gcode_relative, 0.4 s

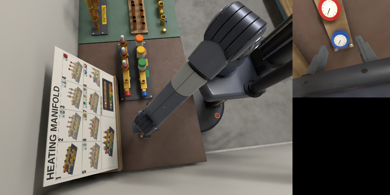R 478 282 60, -1 -1 -100, -100 1 1, 58. Base. Camera 507 369 801, -6 -31 -95, -99 12 3

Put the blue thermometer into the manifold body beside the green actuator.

G91 G1 X-0.1 Y0.6 Z-4.0
